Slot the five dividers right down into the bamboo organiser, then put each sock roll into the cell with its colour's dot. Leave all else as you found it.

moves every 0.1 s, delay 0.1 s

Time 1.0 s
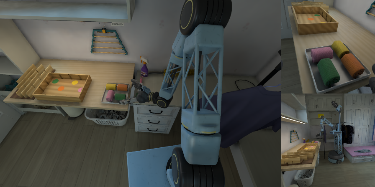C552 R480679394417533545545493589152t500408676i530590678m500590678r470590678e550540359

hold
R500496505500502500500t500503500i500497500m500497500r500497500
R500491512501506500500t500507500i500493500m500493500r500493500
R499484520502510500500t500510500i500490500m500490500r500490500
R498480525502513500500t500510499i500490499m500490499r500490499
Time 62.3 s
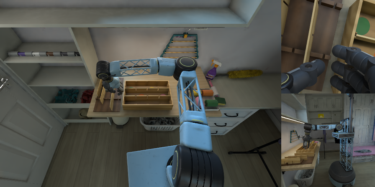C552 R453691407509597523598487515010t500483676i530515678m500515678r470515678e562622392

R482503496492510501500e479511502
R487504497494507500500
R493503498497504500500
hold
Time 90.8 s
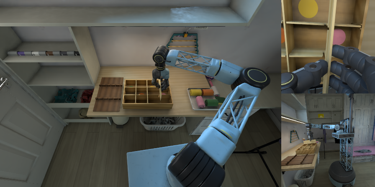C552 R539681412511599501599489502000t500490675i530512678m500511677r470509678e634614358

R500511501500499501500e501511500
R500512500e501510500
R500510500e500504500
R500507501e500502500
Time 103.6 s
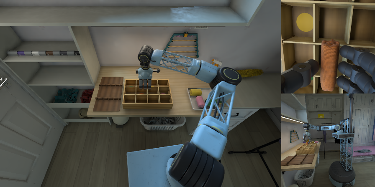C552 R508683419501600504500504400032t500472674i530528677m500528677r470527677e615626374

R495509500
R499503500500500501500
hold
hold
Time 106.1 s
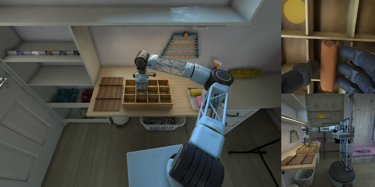C552 R504694419500600500500500400032t500472674i530527677m500527677r470527677e611632376

R500501500
R500501500i500501500
Rt500501500m500501500r500500499
R500501500t500500499i500502500m500502500r500501500
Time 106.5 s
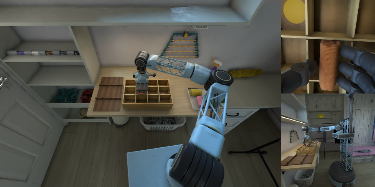C552 R504695419500600500500500400037t500469675i530530678m500529677r470529677e611632376

Rt500495500i500506500m500506500r500506500
Rt500490500i500511500m500511500r500511501
Rt500485500i500513500m500512500r500515500
Rt500486501i500512501m500512501r500513501
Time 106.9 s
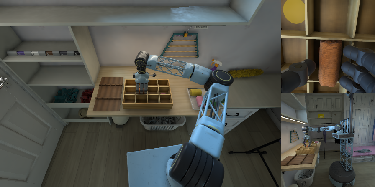C552 R504695419500600500500500400048t500464675i530536678m500536678r470535677e611633376

Rt500487501i500511501m500511501r500511501
Rt500491501i500508500m500508500
R500499499r500504500
R502490499501500500500e501499499
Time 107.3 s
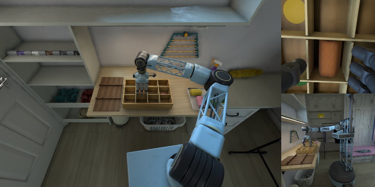C552 R504695419500600500500500400077t500449676i530550679m500549678r470550678e611633376

R507479499502500500500
R522478496506500499500
R540485492511500498500e539486477
R552489489514500497500e549490467
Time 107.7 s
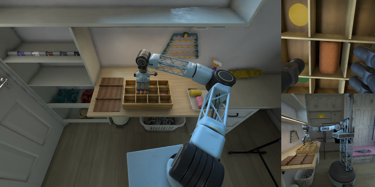C552 R508690418500600504500504400081t500447676i530552678m500551678r470551678e615631373

R556490489515500497500
R556490490515500497500e551491455
R556489490515499497500e549493451
R556491489514499497500e546497448
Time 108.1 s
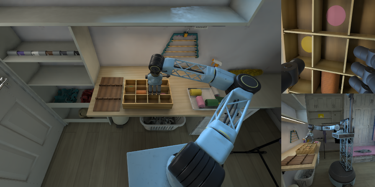C552 R530685414504597526501526403081t500447676i530552678m500551678r470552678e636626357

R556492489513500497500e544497444
R556493490511500498500e540500442
R557494490509500498500e538503438
R557495491506500499500e533502437
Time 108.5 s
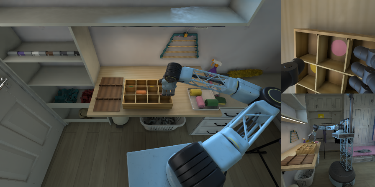C552 R553681411507590544503544410081t500447676i530552678m500551678r470552678e655625334

R557496491504500499500e528501437
R557497491e523501439
R556499491499500500500e519502442
R556500492496500500500e515500448
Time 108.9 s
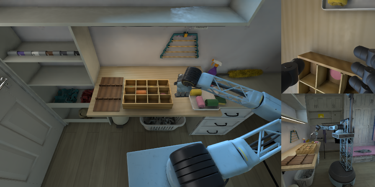C552 R578679407508586550504550413081t500447676i530552678m500551678r470552678e667626308

R557502492493500501500e511498453
R557504493491500501500e508496462
R557505493489500502500
R556505493486500502500
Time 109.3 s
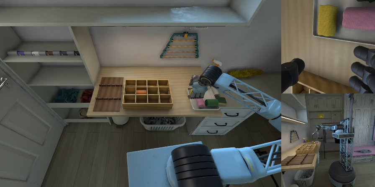C552 R601680404506591542504542409081t500447676i530552678m500551678r470552678e672626288

R557506493485500502500e501490488
R557506494484500502500e500494497
R556507494484500502500e500493500
R552506495485500501500e499489506
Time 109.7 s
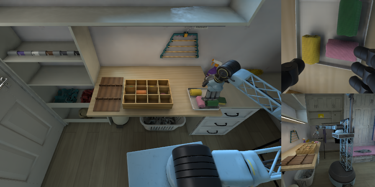C552 R625683400503597522503522403081t500447676i530552678m500551678r470552678e673622281

R547506495487500501500e499492507
R537504497490501501500e499495508
R526503497493501500500
R514502499496500499500
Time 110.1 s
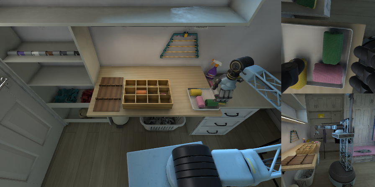C552 R645686398500600504503504400081t500447676i530552678m500551678r470552678e673620283

hold
hold
hold
hold
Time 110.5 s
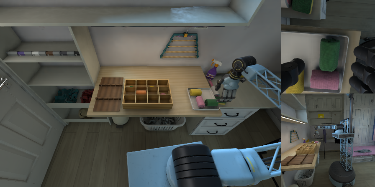C552 R649686398500600500503500400081t500447676i530552678m500551678r470552678e673619284

R496508499500501500500t500501500i500499500m500499500r500499500
R492518498
R490527497500502500500t500506500i500497500m500497500r500497500
R491531497500502500500t500501500i500499500m500499500r500499500e501520499
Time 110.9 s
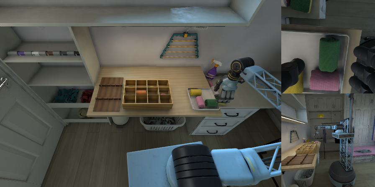C552 R647690397500600500502500400081t500447676i530551678m500551678r470551678e673620284

R493531497t500502500i500498500m500498500r500498500
R496528499
R499521500
R500516500
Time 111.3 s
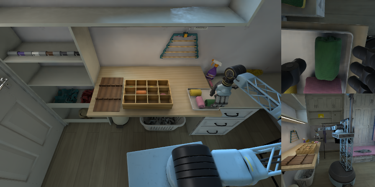C552 R644703396500600500500500400076t500449676i530550678m500549678r470549678e673628284

R500509500
hold
hold
hold
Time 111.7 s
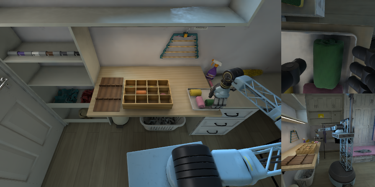C552 R644707396500600500500500400076t500450676i530549678m500549678r470549678e673630284

Rt500502500i500498500m500498500r500498500
Rt500505500i500495500m500495500r500495500
Ri500495500
Rt500505500i500495500m500495500r500495500
Rt500505500i500495500m500495500r500495500
Rt500505500i500495500m500495500r500495500
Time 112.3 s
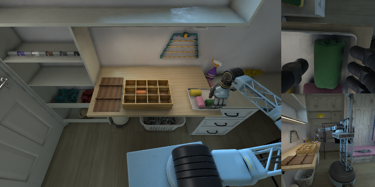C552 R644707396500600500500500400067t500454676i530544678m500544678r470544678e673630284

Rt500505500i500495500m500495500r500495500
Rt500501500i500495500m500495500r500495500
Ri500499500m500499500r500499500
Rt500513497i500495499m500495499r500495499
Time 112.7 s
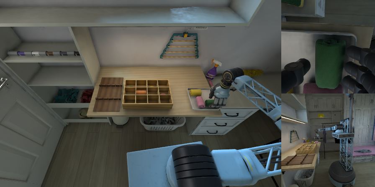C552 R644707396500600500500500400059t500456676i530539678m500539678r470539678e673630284

Rt500526493i500489498m500490498r500489498
Rt500534489i500484496m500484496r500483496
R500498500t500531490i500483496m500483496
R500488500t500530491i500481496m500481496r500480496
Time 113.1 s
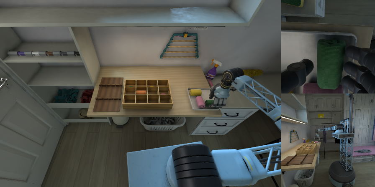C552 R644707396500600500500500400051t500463675i530538678m500538678r470538678e673630284

R499476500t500528491i500481496m500481496r500480496e501489499
R499462500t500527491i500481496m500481496
R498454500t500527491i500482496m500482496r500482496e500479499
R489451502502500500500t500528490i500483496m500483496r500483495e499476501
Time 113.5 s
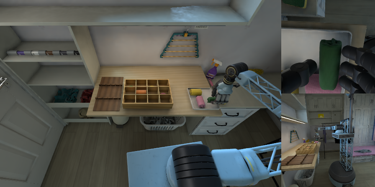C552 R644694396500600500500500400039t500469674i530531677m500531677r470531678e673624284

R476457505505500500500e499481501
R462472509509500500500t500527490i500485496m500485496r500484495e500493499
R451487511512500499500e500503502
R446497512513500499500e500509505
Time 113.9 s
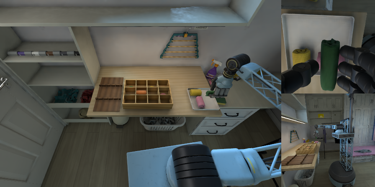C552 R633680399501600510500510400033t500472674i530528677m500528677r470528677e673617284

R445498513514500500500e499508508
R445498513514500500500e499510511
R445498512514500500500e498511515
R445498513513500499500e497509521
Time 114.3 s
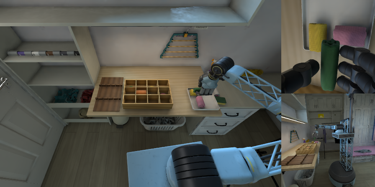C552 R610679405502596529500529404032t500473674i530528677m500528677r470528677e672620288

R445498513512499499500e495507527
R446498513511499500500
R446499513509500500500e490507539
R446500514507500500500e487507545
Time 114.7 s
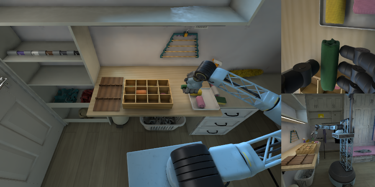C552 R587677411503589545501545411032t500473674i530528677m500528677r470528677e670622299

R445500515505500500500
R445500514504500500500t500524491i500485496m500485496r500485496
R445500514e475500555
R445501514499499500500e470502557
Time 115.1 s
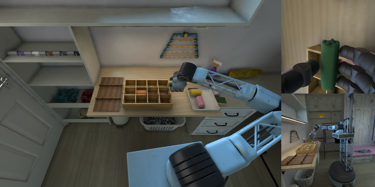C552 R564678417504586551501551414032t500473674i530527677m500528677r470528677e662623320

R446502515497499500500
R446502515496500501500
R446501515494500501500e459497553
R446502516492500501500e455500552
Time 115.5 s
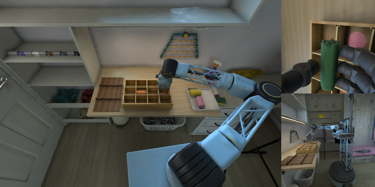C552 R541679422503588547501547412032t500472674i530527677m500527677r470527677e648622343

R445503516490499501500e453499551
R445503516489499501500e450499546
R446504516488500501500e447501543
R447504517487500501500e446501539
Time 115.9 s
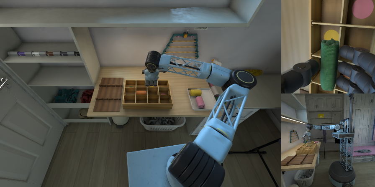C552 R519681429502594533501533405032t500472674i530527677m500527677r470527677e628623364

R446504516487500502500e444504536
R446502517487500502500e442505533
R447504516487500501500e442505529
R450505515488499501500
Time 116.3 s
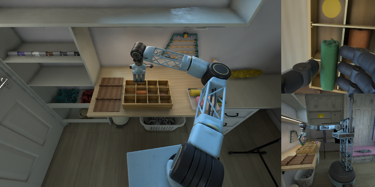C552 R496683435501599513500513401032t500472674i530527677m500527677r470527677e604623379

R457504513491500501500
R473507508494500501500
R487511504
R497508501
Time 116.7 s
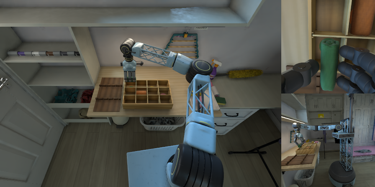C552 R481686439501600500500500400032t500472674i530527677m500527677r470527677e585625387

hold
hold
hold
R500500500
R500502500499500500500
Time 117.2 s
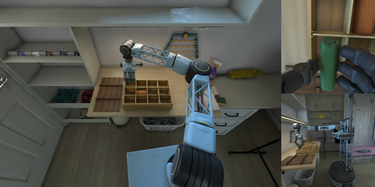C552 R480687439500600500500500400032t500472674i530527677m500527677r470527677e584626387

R500505500
R500506500e500507501
R499505500
R499505500
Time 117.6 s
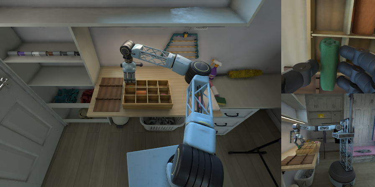C552 R480689439500600500500500400032t500472674i530527677m500527677r470527677e583627388

R500505500
R501506499
R500506500
R500506500
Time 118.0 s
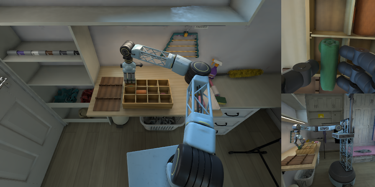C552 R480690439500600500500500400032t500472674i530527677m500527677r470527677e583627388

R500506500
R500505500
R500505500
R500506500
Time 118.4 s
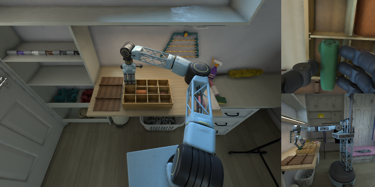C552 R480692439500600500500500400032t500472674i530527677m500527677r470527677e583628388

R500505500
hold
R500500500
hold
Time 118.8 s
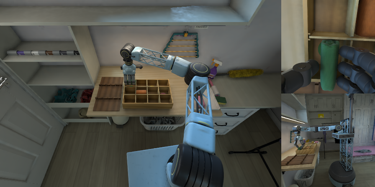C552 R480694439500600500501500400032t500472674i530527677m500527677r470527677e583629388

hold
R500500500t500516495i500491497m500490497r500491497
R500501499t500504499i500498499m500498499r500498499
Rt500499500i500501500m500501500r500501500
R500501500
R500501500
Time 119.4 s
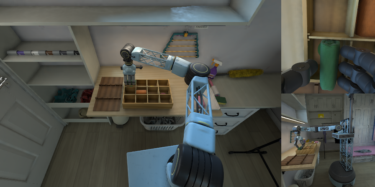C552 R480695439500600500500500400036t500469675i530529677m500529677r470529677e583629388

R500501500t500501499i500501500m500501500r500501500
Rt500499499i500503500m500503500r500503500
R500500500t500493500i500508500m500508500r500508500
Rt500488500i500513500m500513500r500513500
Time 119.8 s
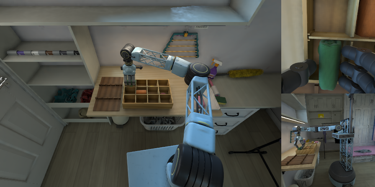C552 R480695439500600500501500400042t500467675i530532678m500532677r470532677e583630388

Rt500485501i500513500m500513500r500513500
Rt500487501i500511501m500511501r500511501
Rt500488501i500510501m500510501r500510501
Ri500507500
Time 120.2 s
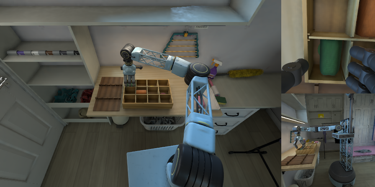C552 R480695439500600500501500400071t500452676i530546678m500546678r470547678e583630388

R501499500
R502490499
R505479498501499500500
R517478494505495498500
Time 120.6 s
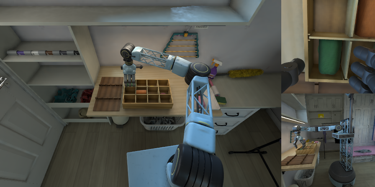C552 R480693439500600500501500400081t500447676i530552678m500551678r470551679e584629387

R531486490509490496500e532487489
R541491488511487495500e542490484
R545492487512487495500
R545493486512487495500
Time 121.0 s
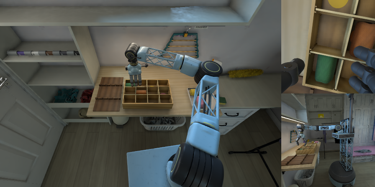C552 R494687435504599513515513402082t500447676i530552678m500551678r470551678e595623383

R545492486512486494500
R545492486511486494500e546486472
R545492486511486494500e546489469
R547493486511486495500e548492464
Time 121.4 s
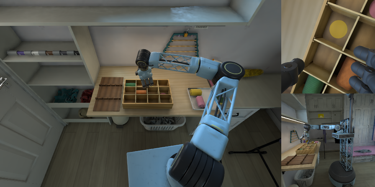C552 R513683430507595532536528411082t500446676i530552678m500551678r470552678e615616373

R548493486511486495500e549489459
R550494485509485495500e549491454
R551494486507484495500e550493448
R552496486505484495500e547497445
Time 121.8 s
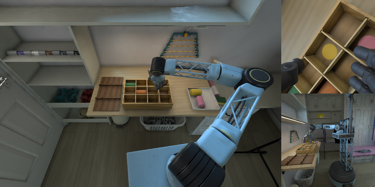C552 R533680425505588547556537426082t500446676i530552678m500551678r470552678e636613356

R552497486504484495500
R552498486502484495500
R553499486499484496500e536496437
R554500486496484496500e531496438
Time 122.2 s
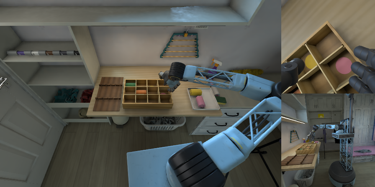C552 R554679419499585552574535443082t500446676i530552678m500551678r470552678e655611332

R555501487494483495500e525493442
R553502487493483495500e517490450
R551503488491484495500e512490459
R549505489489485495500e508490469
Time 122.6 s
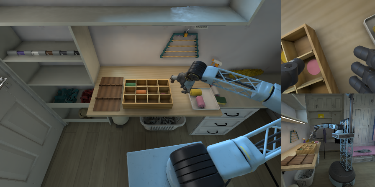C552 R577679414494590544588525460082t500446676i530552678m500551678r470552678e666608308

R546505490488486495500e504492480
R545505490487486495500e502493487
R545505490487486495500e501493491
R545506490487486494500e500492495
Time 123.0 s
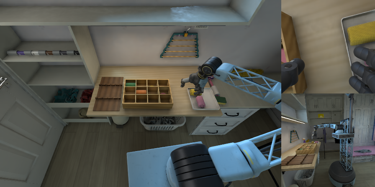C552 R597682409493596526596514477082t500446676i530552678m500551678r470552678e668605298

R544506490487486494500e499492499
R541506492488487495500e498494503
R537505492489489495500e498495504
R530504493491491495500
